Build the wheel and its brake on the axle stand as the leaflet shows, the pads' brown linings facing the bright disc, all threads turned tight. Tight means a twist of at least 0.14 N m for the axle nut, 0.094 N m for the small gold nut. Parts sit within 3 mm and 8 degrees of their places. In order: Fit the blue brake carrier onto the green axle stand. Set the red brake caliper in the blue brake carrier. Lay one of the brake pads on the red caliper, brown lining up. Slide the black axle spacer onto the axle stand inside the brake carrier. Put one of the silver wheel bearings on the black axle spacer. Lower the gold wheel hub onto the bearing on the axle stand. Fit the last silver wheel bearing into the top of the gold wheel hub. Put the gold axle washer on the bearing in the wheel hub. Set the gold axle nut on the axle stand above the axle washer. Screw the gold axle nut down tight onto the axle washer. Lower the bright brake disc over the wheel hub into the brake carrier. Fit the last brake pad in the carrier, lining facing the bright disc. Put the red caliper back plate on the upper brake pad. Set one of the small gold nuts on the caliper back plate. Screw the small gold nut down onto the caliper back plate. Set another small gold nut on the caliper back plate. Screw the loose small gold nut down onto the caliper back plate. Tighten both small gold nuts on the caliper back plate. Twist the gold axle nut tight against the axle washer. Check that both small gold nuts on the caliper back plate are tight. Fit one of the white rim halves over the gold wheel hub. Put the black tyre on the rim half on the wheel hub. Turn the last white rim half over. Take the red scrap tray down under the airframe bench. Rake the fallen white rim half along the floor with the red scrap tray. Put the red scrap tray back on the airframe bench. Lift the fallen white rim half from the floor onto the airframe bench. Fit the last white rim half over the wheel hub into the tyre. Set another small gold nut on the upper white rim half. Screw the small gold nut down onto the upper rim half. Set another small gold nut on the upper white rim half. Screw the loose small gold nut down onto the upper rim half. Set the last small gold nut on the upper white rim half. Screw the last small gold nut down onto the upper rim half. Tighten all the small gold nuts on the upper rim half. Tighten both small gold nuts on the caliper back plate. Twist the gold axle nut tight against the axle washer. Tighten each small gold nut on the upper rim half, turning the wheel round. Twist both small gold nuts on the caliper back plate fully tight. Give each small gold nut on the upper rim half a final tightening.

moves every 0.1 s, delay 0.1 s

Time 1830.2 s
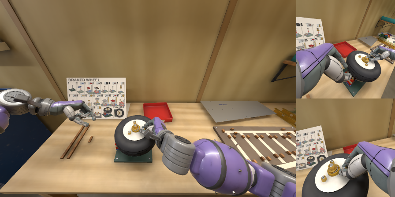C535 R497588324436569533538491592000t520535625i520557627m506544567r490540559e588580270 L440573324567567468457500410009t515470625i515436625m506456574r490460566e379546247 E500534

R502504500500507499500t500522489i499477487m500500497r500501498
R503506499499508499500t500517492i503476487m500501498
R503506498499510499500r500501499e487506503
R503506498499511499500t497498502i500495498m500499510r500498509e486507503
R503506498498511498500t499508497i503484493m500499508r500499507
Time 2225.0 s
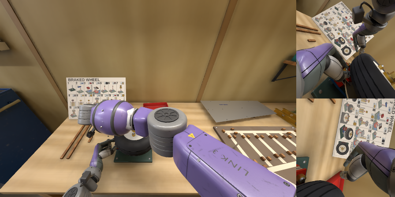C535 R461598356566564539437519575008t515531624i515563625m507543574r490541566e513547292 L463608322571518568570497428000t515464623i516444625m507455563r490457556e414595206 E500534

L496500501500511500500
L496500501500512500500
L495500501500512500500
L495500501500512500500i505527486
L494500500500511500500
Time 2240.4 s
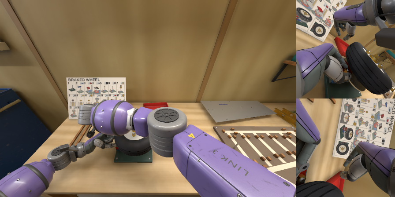C535 R461598356566564539437519575008t515531624i515563625m507543574r490541566e513547292 L463608322598517490490497401008t515470624i515439625m507455563r490457556e395582234 E500534

L500500500t500499500i500499500m500503506r500501505
Lm500502505r500501505
L500500500500498500500i500501500m500500505r500501504
L500500499500496500500m500500502r500501503
L499500498500492500500m500500502
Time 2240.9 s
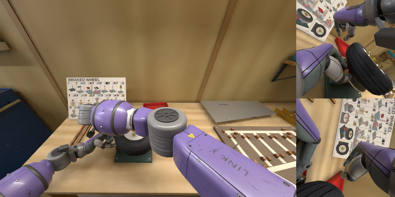C535 R461598356566564539437519575008t515531624i515563625m507543574r490541566e513547292 L463608322598517492492497400010t516471624i515435625m507457572r490459564e395582233 E500534

L499500498500488500500m499499501
L500500497500484500500
L500500496500480500500
L501500496500477500500
L502500495500475500500
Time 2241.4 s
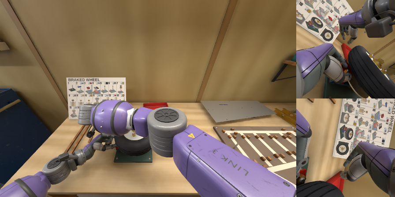C535 R461598356566564539437519575008t515531624i515563625m507543574r490541566e513547292 L462608322597517515516497401010t516470624i515436625m506456574r490460566e395582223 E500534

L502500495500473500500
L502500496500472500500
L503500496500473500500
L503500496500474500500
L502500497500476500500
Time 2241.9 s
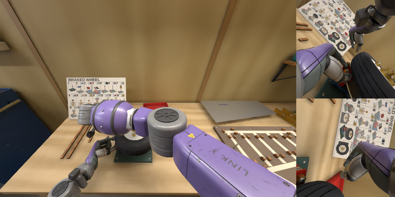C535 R461598356566564539437519575008t515531624i515563625m507543574r490541566e513547292 L463608321580518558559497419010t515470624i515436625m506456574r490460566e403589210 E500534

L503500498500478500500
L503500498500482500500
L503500499500485500500t500500501
L502500500500490500500
L502500500500493500500
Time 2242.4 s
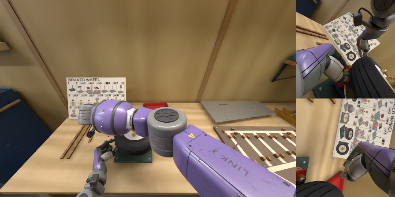C535 R461598356566564539437519575008t515531624i515563625m507543574r490541566e513547292 L463608321554518582584497446009t515470624i515436625m506456574r490460566e422599203 E500534

Lt501500500
hold
hold
Lt501495500i500504500
hold
Lt501495500i500505500
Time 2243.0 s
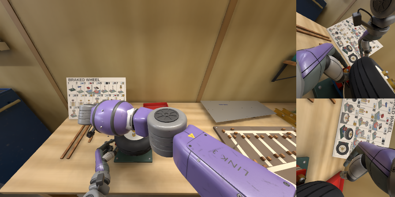C535 R461598356566564539437519575008t515531624i515563625m507543574r490541566e513547292 L463608321549518585587497451008t514469624i515437625m506456574r490460566e427600202 E500534

Lt501500500i501505500
Li501505500
Lt501495499i500502499
Lt502489497i501506497m500500499r500500499
Lt502484495i502511496m501500497r500500497
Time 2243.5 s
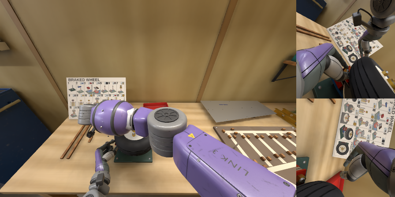C535 R461598356566564539437519575008t515531624i515563625m507543574r490541566e513547292 L463608321549518585587497451003t514467625i516442625m506456574r490460566e427600202 E500534

Lt501488496i501508497
Lt501493498i500505499m500500497r500500497
Lm500500497r500500497
Lm500500497
Li501505498m500500497r500500497
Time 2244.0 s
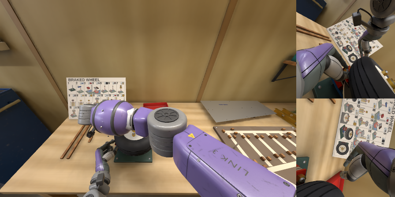C535 R461598356566564539437519575008t515531624i515563625m507543574r490541566e513547292 L463608321549518585587497451002t514466624i516442625m506456569r490459561e427600202 E500534

L499500500500502500500t502488497i502509497m500500497r500499498
L499500501500504500500t502485495i502512495m500500497r500499498
L498500501500508500500m500500497r500499498
L497500501500512500500t502484495i502513496m500500497
L497500501500512500500t502483494i502514495r500499498
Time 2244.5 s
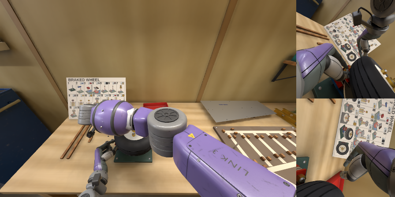C535 R461598356566564539437518575008t515531624i515563625m507543574r490541566e513547292 L463608321556518581583497444002t514465624i516442625m507456565r490458557e423599203 E500534

L498500501500510500500t503479493i503517494
L499500501500506500500t503476491i504519492m500499499
L499500500500503500500t503473489i504522490
Lt502476490i501519491r499499500
Lt505474489i499518491
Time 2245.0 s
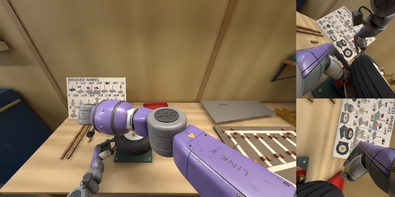C535 R461598356566564539437518575008t515531624i515563625m507543574r490541566e513547292 L463607321565517574575497434000t513464624i520446624m507455563r490457556e413595206 E500534

Lt508472487i503521490
Lt505485495i502510496
L497503499499498500500t499500500i500499500r501501500
L498504498499497500500t499501500i500499500
L499503498499497500500t500501500i500498500
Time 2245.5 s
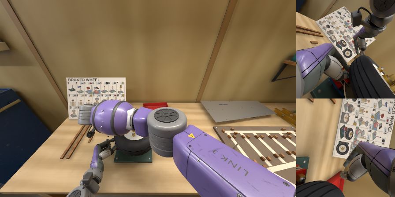C535 R461598356566564539437519575008t515531624i515563625m507543574r490541566e513547292 L463607321565517574576497435001t512466625i518446624m507455563r490457556e413595206 E500534

L499503499499496500500t500501499i499498500
L500502499499496500500t500501499i499498500
L501501499500497500500t500502499i500497500
Li500497500
hold
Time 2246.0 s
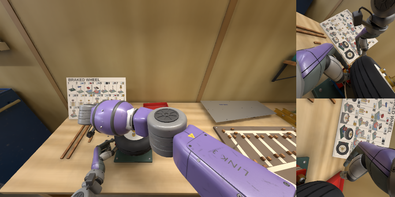C535 R461598356566564539437519575008t515531624i515563625m507543574r490541566e513547292 L463608321560518578579497439007t513469624i517441625m507455563r490457556e417596204 E500534

Lt499501500i500500499
Li500501500
L500501500499498499500i500501500
L500502501497496497500
L501502501497493496500
L502501500499491498500t498500500
